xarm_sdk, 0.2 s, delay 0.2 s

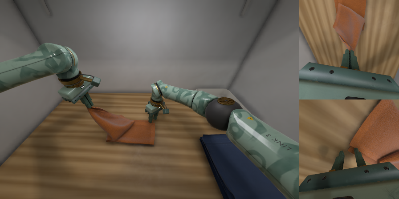R 601 -19 799, -8 13 -99, -69 71 15, 32. L 528 263 989, 14 -1 -99, -93 35 -13, 3. Base. Head 0 40. Camera 182 0 1310, 76 0 -65, 0 -100 0
right.set_servo_cartesian([600.9, -19.2, 799.5, 171.4, 1.7, -136.0])
right.set_gripper_position(245)
left.set_servo_cartesian([527.9, 262.6, 989.3, -172.6, 2.3, -110.2])
left.set_gripper_position(22)
base.move(0.0, 0.0, 0.0)
head.move(0.0, 40.2)

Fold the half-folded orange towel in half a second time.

right.set_servo_cartesian([600.4, -18.6, 795.2, 171.4, 1.8, -135.8])
left.set_servo_cartesian([528.0, 262.9, 989.2, -172.6, 2.3, -110.3])
left.set_gripper_position(0)
head.move(-0.2, 40.2)
